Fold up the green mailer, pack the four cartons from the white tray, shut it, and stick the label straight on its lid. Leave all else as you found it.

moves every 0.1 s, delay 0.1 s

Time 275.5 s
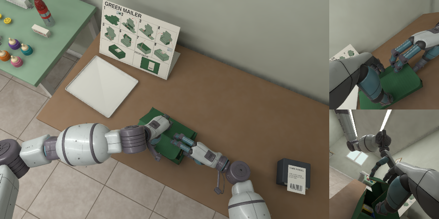C567 R519779322434562543448421534081t521507653i530608654m506609654e583752184 L496770334501600500446501416080t521492654i530392654m506392654e367730296

Lt501500500
R500500500 L500500500
hold
hold
R512486504493505502500e515485497 Lt500500499
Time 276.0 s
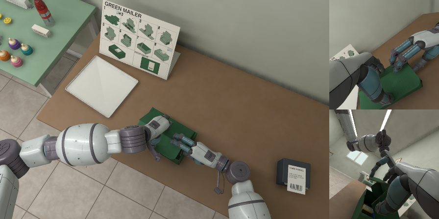C567 R519778322434562543448421534081t521507653i530609654m506609654e583752184 L496770334501600500446501416080t522492654i530392654m506392654e367730296

R524474509485511503500
R530472520479515504500
R524485529476517505500
R520493535475518505500
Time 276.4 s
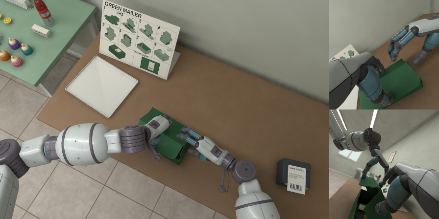C567 R527771327437568538458429557081t521507653i530609654m506609654e593739186 L496769334501600500446501416080t522492653i530392654m506392654e367730296

R519495536475518504500
R516498535476517503500e517457530
R512502535477517503500e510462534
R507508536478517503500e505460540
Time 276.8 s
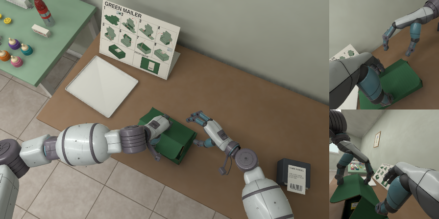C567 R534770339441575529475449582081t521507653i530609654m506609654e598727195 L496770334501600500446500416080t522492653i530392654m506392654e367730296

R503512539478517503500e502453548
R501515541478517503500e496448556 L500500500500500500500t499501501
R501520544476518503500e487450562
R501521545475518503500e477456564
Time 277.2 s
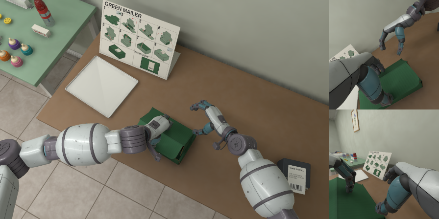C567 R535776355441579516501481598081t521507653i530609654m506609654e597707219 L496770334500600500447500416080t521493653i530392654m506392654e367730296

R496525543476517502500
R489533537479515501500
R479543529483513501500
R474547521488510500500e459510539 Lt500499500
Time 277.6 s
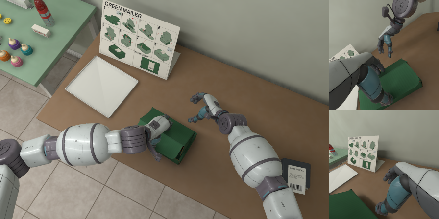C567 R533787370440580504522512597081t521507653i530609654m506609654e582702240 L496770334500600500447500415081t521493654i530392654m506392654e367730296

R475539512493506500500e468509527
R481525506497503499500e480505516
R486517501
R487515498 Lt500500499
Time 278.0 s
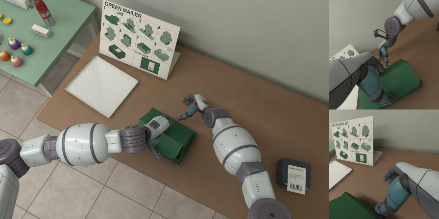C567 R525800375439579501529521593081t521507653i530609654m506609654e573705247 L496770334500600500447500415080t521493654i530392654m506392654e367730296

Lt500500499
R497502500 L500500501
hold
hold
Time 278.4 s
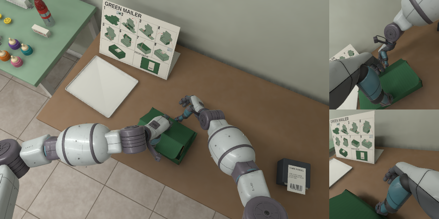C567 R522803374440580501529521593081t521508653i530609654m506609654e571706248 L496770334500600500446500416080t521493653i530392654m506392654e367730296

L501510504505499497500
L502520508509498494500
L503528509508499495500
L505527510t499498501
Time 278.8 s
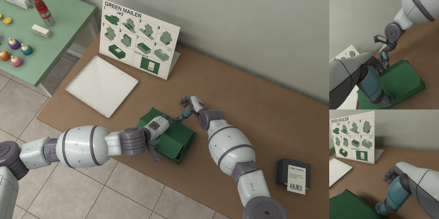C567 R522804374440580501530521593080t521509653i530609654m506609654e571707248 L496774336505600507448509415081t522494653i530392654m506392654e365734293

L508526512499500501500e510505499
L508526513496500502500e513503502
Rt500498500 L503526506500500500500t499494500e504507497
L497528497504500497500t500492500e493514489
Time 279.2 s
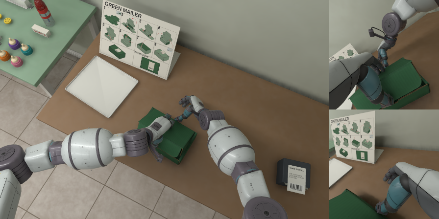C567 R522803374440580501529521593080t521509653i530609654m506609654e571706248 L499783341504600506448507415087t521498653i530392654m506390654e368736293

Rt500498500 L495522494t500491501
L497512497501500499500t500491500
Rt501496499 Lm499504501
Lt500491500m499505501
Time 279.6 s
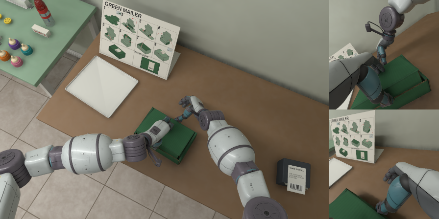C567 R521803374440580501529521593079t521510653i530609654m506609654e571707248 L498788339508599512448515416085t521495653i530391654m506388654e366740290

Li500500501m499506502
Rt501496500 L498507500496499502500t500490501
L497510498493499504500m500507501
Rt500495500 L497515497490500506500t501490501i500501500
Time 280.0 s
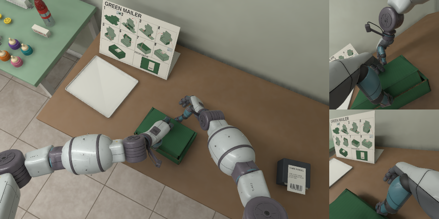C567 R521803374440580501529521593079t521509653i530609654m506609654e571707248 L498788339507599512448514416084t521495653i530391655m505388655e366739290

L497517498489500506500t501490500m500509500
Rt500495500 L498516499491500505500m500511500
Lm500510500
R500500501 Lt500504500
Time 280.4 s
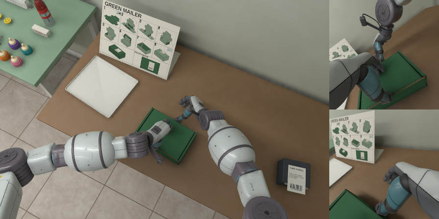C567 R522803374440580501529521593081t521507653i530609654m506609654e571707248 L498791338502600503447504415072t522485654i530393655m505393654e368738291

L498510497496499502500t499507500i500498500
Li500498499m500505501
hold
R500498501t500501500i500496500m500498500 L498508498t500499500i500500499
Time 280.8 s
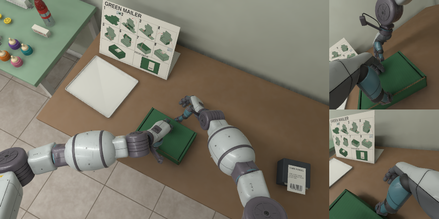C567 R522804374440580501529521593081t522507653i530609654m506609654e571707248 L498791338502600503448503415079t521491654i530392655m505392654e369739291

R502488504t500505500i500493500m500495500 L498497498t500495499i500505500m500506500
R506474507501500499500t500509500i500490500m500492500 L498486499496501502500t500491500i500508501m500508501
R512458502504499497500t500512500i500490500m500490500 L498478503497504501500t500490500i500510501m500511500
R517451491507499494500t499512500i500489500m500489500e529454487 L498477508499508500500t500489500i500511500m500510500
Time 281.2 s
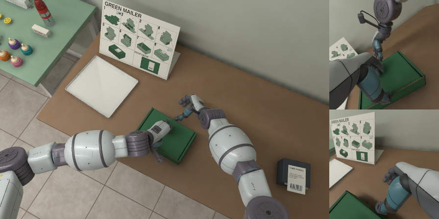C567 R523797376440580501529520593068t522513653i530600654m506602654e575701248 L497788338500600501447501415066t521485653i530397655m505399655e368737293

R520453481509499493500t499510500i500489501m500489500e533447481 L497485510499513500500t500491500i500511500m500511500
R520456477509499493500t500509500i500489500m500489500 L496490512499516500500t500491500i500511500m500511500
R524463472508500493500t500509500i500495500m500489500 L495491515500517500500t500491500i500511500m500511500
R527471466506500493500t500508500i500496500m500495500 L495493514500517499500t500491500i500506500m500505500
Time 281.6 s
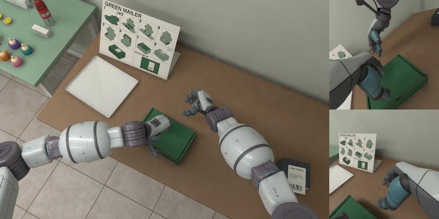C567 R531778369448585512530505595041t521526653i530587655m506588655e588681239 L496781342500600500432500426041t521473653i530411655m505413655e365729296

R530475462506500494500t500503500i500497500m500496500 L496492515500517499500t500497500i500505500m500504500e492481509
R529476463506499494500t500503500 L497491513500517499500t500497500
R519485475504499496500t500504499i500497499m500497499 L498493509500511499500t500497499i500504499m500503499
R507495490t500501500i500499500m500499500 Lt500499500i500501500m500501500
